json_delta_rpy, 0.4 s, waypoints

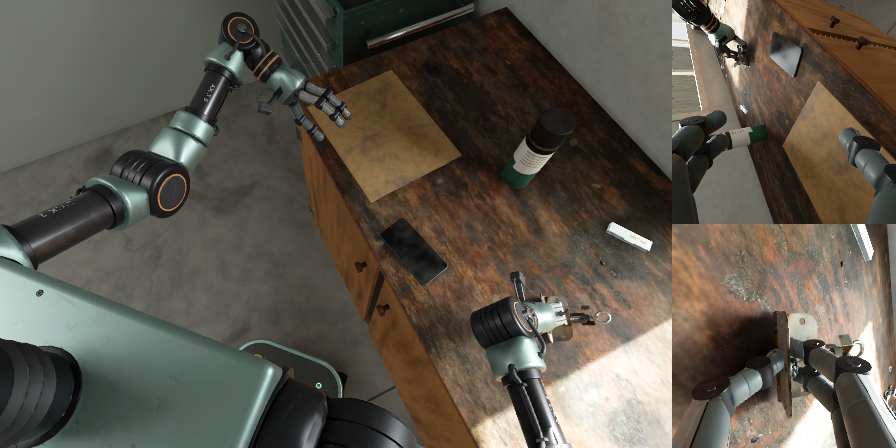R 407 -534 34, 42 -54 -73, 25 -70 67, 0, tips 0 -7 144, 12 7 147, -12 5 146. L 600 -17 167, -19 -82 -53, 12 52 -85, 99, tips 0 58 146, 12 -58 147, -12 -58 147. Camera 125 -215 829, 38 15 -91, 34 -94 -2

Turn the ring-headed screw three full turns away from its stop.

{"right": {"position": {"x": -0.2, "y": 0.1, "z": -6.6}, "rotation": {"roll": -0.2, "pitch": 0.0, "yaw": 0.0}, "thumb": {"thumb_x": 0.0, "thumb_y": 20.7, "thumb_z": -11.4}, "index": {"index_x": 0.0, "index_y": -24.1, "index_z": -14.2}, "middle": {"middle_x": 0.0, "middle_y": -25.6, "middle_z": -16.8}}, "left": {"position": {"x": 0.2, "y": 0.0, "z": 0.0}, "rotation": {"roll": -0.1, "pitch": 0.0, "yaw": 0.0}, "thumb": {"thumb_x": 0.0, "thumb_y": 0.3, "thumb_z": -0.1}, "index": {"index_x": 0.0, "index_y": -0.4, "index_z": -0.1}, "middle": {"middle_x": 0.0, "middle_y": -0.4, "middle_z": -0.1}}}
